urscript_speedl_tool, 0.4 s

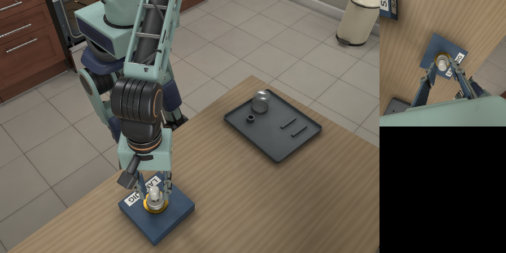R -84 637 372, 0 100 0, -100 0 4, 39. Base. Camera 729, 0 75 66, 100 1 0

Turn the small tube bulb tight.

speedl(in_tool([0.002, 0.002, -0.004, -0.01, 0.02, -1.52]), a=5)
rq_move(183)
set_base([0.000, 0.000, 0.000])
